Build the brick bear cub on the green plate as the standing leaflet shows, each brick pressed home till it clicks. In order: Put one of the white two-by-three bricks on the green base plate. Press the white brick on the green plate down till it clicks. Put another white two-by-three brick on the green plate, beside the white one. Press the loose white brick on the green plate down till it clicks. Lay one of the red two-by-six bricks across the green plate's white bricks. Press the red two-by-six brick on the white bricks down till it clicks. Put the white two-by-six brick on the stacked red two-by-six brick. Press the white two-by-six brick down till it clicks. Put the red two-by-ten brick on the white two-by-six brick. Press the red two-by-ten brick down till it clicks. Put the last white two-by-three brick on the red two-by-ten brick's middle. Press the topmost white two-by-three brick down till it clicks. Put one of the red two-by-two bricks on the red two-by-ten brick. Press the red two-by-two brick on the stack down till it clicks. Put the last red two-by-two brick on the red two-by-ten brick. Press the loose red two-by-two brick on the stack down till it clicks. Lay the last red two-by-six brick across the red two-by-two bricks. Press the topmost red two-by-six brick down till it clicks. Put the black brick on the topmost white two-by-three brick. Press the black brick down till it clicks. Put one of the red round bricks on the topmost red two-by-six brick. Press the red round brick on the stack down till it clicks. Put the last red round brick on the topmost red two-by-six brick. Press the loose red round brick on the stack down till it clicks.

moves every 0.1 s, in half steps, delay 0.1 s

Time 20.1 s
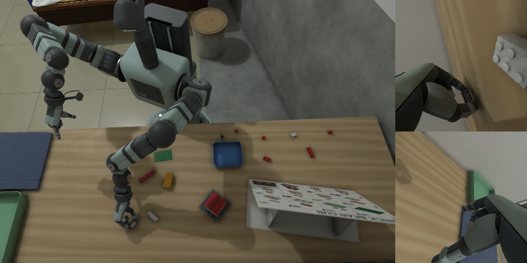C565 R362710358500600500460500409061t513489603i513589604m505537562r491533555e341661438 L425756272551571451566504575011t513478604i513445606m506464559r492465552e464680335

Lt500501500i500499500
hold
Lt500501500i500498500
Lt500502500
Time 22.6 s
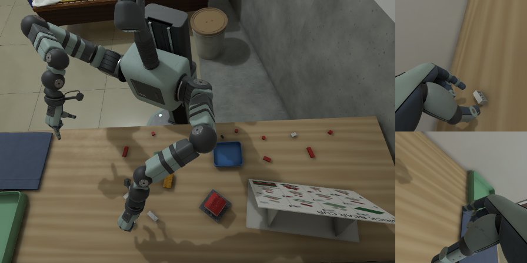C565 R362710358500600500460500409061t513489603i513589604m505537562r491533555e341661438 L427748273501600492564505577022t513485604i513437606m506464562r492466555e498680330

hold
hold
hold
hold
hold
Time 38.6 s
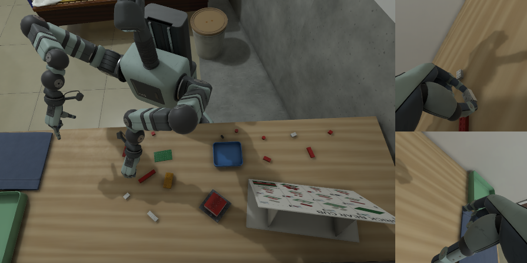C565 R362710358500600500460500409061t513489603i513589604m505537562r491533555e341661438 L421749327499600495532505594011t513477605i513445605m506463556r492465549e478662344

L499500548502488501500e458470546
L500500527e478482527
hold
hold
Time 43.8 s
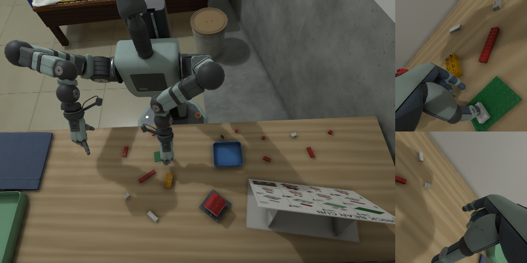C565 R389710343500600500501500400061t513489603i513589604m505537562r491533555e337661407 L456752340493600504487495599022t513484605i512437606m505463562r492466555e504662379

L505520504t500499499
L506528505502500501500
L508532506498500499500t500499500
L507530508486500498500
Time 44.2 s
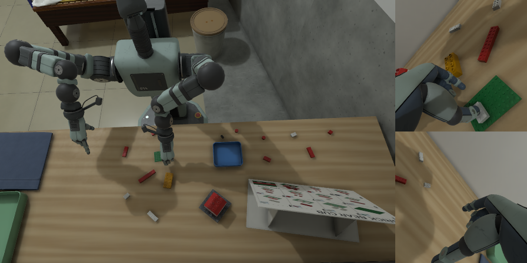C565 R388710344500600500501499400061t513489603i513589604m505537562r491533555e337661407 L456753340492600504487495599022t513485604i512437606m505463562r492466555e504663378

L507528508473498496500e454508485
L507530508478498496500
L507532503t499499502
hold
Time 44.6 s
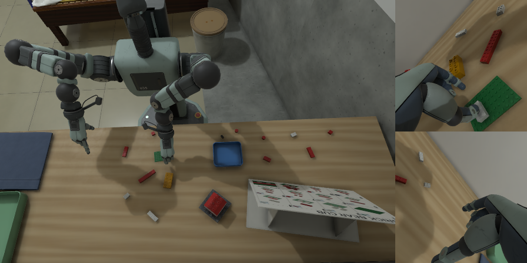C565 R388710344501600499501499400061t513489603i513589604m505537562r491533555e337661407 L456752341493599491486508599020t513482603i512437606m505463562r492466555e500662378

Lt499502503
L508532497
L506524496
L504516495t498503501
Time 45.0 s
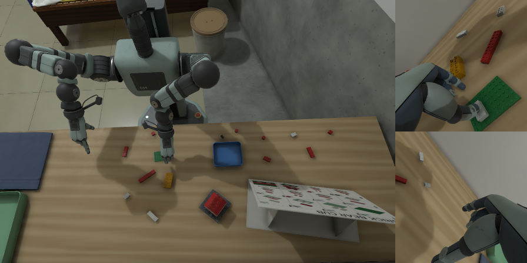C565 R388710344500600499501499400061t513489603i513589604m505537562r491533555e337661407 L456752341493599491486508599019t513482605i512437606m505463562r492466555e500662379

L503510495
L501504498
L502498501
L500492500496502498500
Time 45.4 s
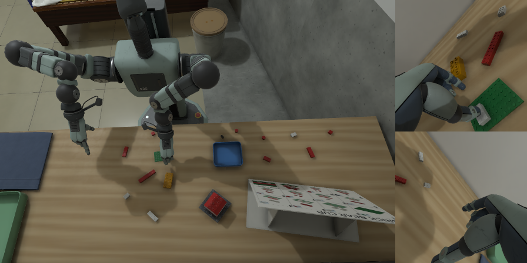C565 R388710343500600500501500400061t513489603i513589604m505537562r491533555e337661407 L456752340494599491486508599023t512486605i512437606m505463562r492466555e500661379

L492484494498506499500t500499500
L481482484498512499500t501499499
L463486462501524498500
L445490444501536498500
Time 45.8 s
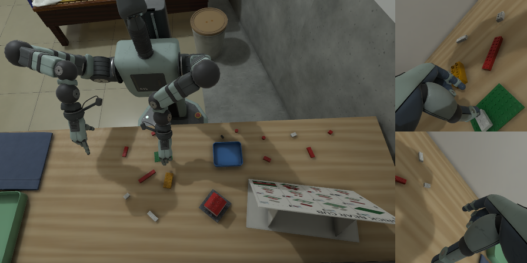C565 R389710343500600500501500400061t513489603i513589604m505537562r491533555e337661407 L454749338494599491490509599022t512485605i512437606m505463562r492466555e500661380

L433494432501544498500
L428494428502546496500
L428494428502548496500
L426494429499548497500
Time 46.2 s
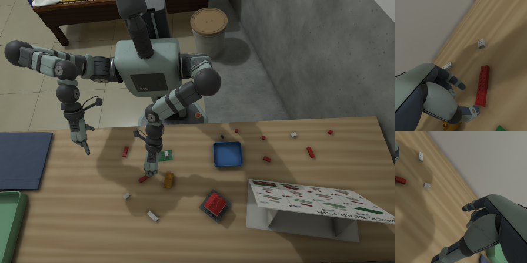C565 R389710343500600500501500400061t513489603i513589604m505537562r491533555e337661407 L440748324494600494520507598022t512484604i512437606m505463562r492466555e500666375

L427494431499548497500
L430494433499546497500
L438496439499540497500
L448498451499534497500
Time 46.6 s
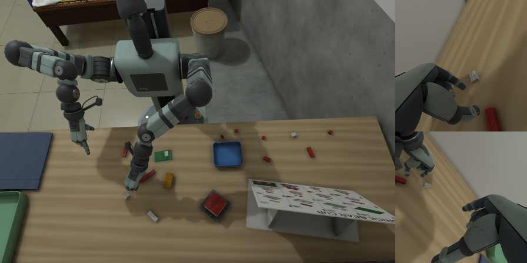C565 R388710343500600500501500400061t513489603i513589604m505537562r491533555e337661407 L423747306495600496556506583022t512484604i512437606m505463562r492466555e489675367

L460502463498528499500
L474506476498520499500
L487504489
hold
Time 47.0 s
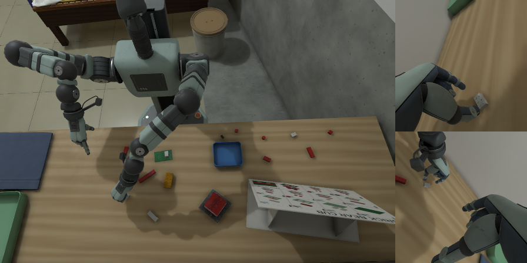C565 R388710343500600500501500400061t513489603i513589604m505537562r491533555e337660408 L415747299497600497570505571022t512484604i512437606m505463562r492466555e482681365

L504498502499500502500
hold
hold
L501500503500500500500
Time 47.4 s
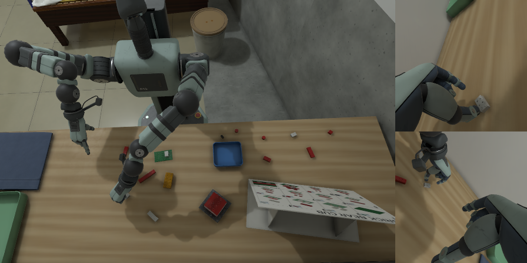C565 R389710343500600500501500400061t513489603i513589604m505537562r491533555e337660408 L415747299496600496570505571022t512484604i512437606m505463562r492466555e483681365

hold
L504504502
L504510502
L505518504
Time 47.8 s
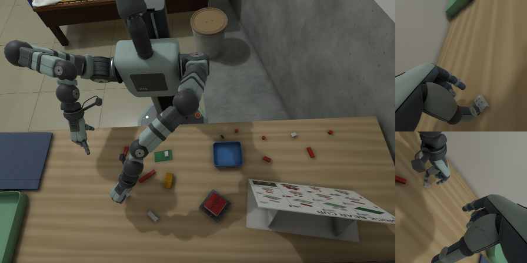C565 R388710343500600500501500400061t513489603i513589604m505537562r491533555e336661408 L415748299496600497570505571022t512484604i512437606m505463562r492466555e483681365

L505522504
L505524504
L503522504
L503518504
